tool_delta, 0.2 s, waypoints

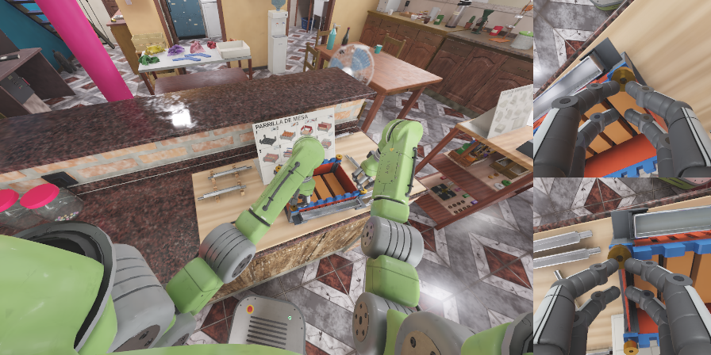R 383 571 429, -1 100 5, -98 0 -18, 5, tips 18 -11 147, 18 11 147, -18 10 147, -18 -10 147. L 111 571 353, 2 100 5, -93 0 37, 5, tips 18 11 147, 18 -11 146, -18 -11 146, -18 11 147. Base. Camera 1662, 0 78 63, 100 0 0

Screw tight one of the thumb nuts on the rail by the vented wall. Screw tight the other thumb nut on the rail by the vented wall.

R504510501497500438499t500500500i500500500m500500501r500500501 L502510501497500439501t500500500i500500501m500500501r500500500 B500500500
